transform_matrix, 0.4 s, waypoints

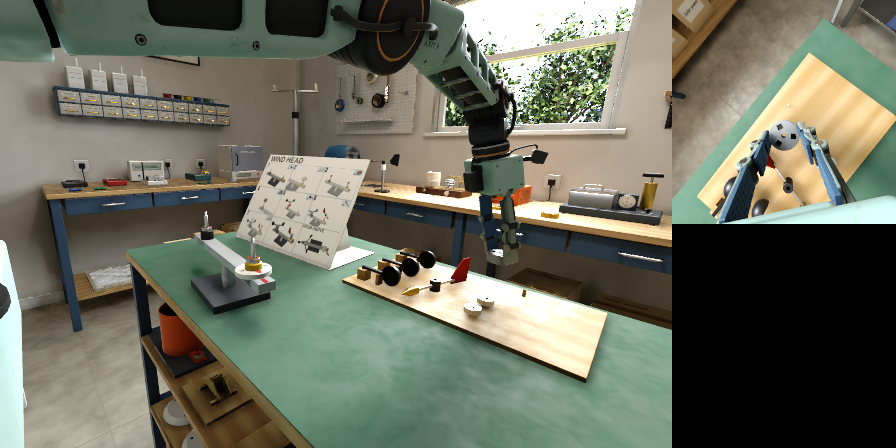R 787 -43 106, 19 -15 -97, -58 -82 1, 46. Base. Camera 122 -257 294, 68 70 -23, 72 -69 2
matrix: 0.793 -0.578 0.194 0.787 -0.559 -0.816 -0.149 -0.043 0.244 0.010 -0.970 0.106; gripper: 0.046
base: 0.000 0.000 0.000

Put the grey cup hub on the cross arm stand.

matrix: 0.780 -0.596 0.191 0.757 -0.578 -0.803 -0.148 -0.004 0.241 0.005 -0.971 0.185; gripper: 0.036
